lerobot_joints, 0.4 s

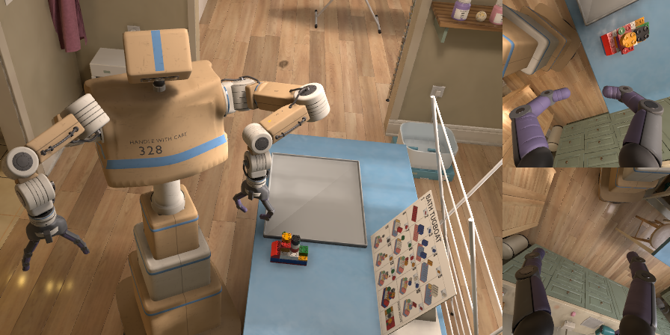R joints 133 -12 116 87 78 42 110, 406 -395 367, 0 0 -100, 0 100 0, 126, tips 0 -74 146, 0 74 147. L joints 115 27 -112 122 -69 13 44, 324 200 221, 0 -1 -100, 75 66 -1, 45, tips 0 31 130, 0 -31 131. Torso joints 608. Base. Camera 1354 -312 1431, -68 33 -66, 40 92 5
{"right_j1.pos": 132.8, "right_j2.pos": -11.7, "right_j3.pos": 115.8, "right_j4.pos": 86.6, "right_j5.pos": 77.6, "right_j6.pos": 42.1, "right_j7.pos": 110.1, "right_grip.pos": 100, "right_thumb_x.pos": 0.0, "right_thumb_y.pos": -74.4, "right_thumb_z.pos": 146.1, "right_index_x.pos": 0.0, "right_index_y.pos": 73.7, "right_index_z.pos": 146.7, "left_j1.pos": 115.3, "left_j2.pos": 27.4, "left_j3.pos": -112.0, "left_j4.pos": 122.5, "left_j5.pos": -69.5, "left_j6.pos": 13.4, "left_j7.pos": 44.4, "left_grip.pos": 36, "left_thumb_x.pos": 0.0, "left_thumb_y.pos": 31.2, "left_thumb_z.pos": 130.3, "left_index_x.pos": 0.0, "left_index_y.pos": -30.5, "left_index_z.pos": 130.5, "t1.pos": 608.2, "forward.pos": 0.0, "left.pos": 0.0, "turn_left.pos": 0.0}

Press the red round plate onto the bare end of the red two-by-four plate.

{"done": true}
